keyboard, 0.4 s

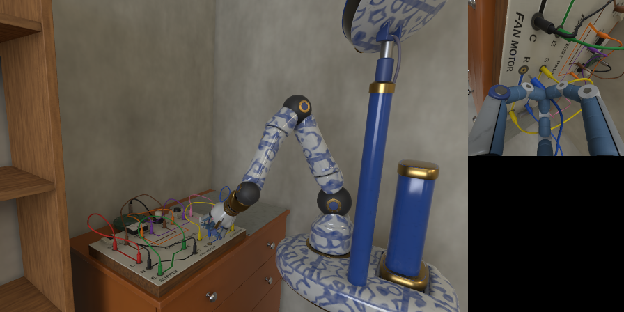R -74 437 931, -51 70 50, -50 -71 49, 2, tips 0 -9 130, 8 2 133, -9 2 133. Base. Camera 1439, 1 18 98, 100 -4 0

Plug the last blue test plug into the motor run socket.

> f2 x2
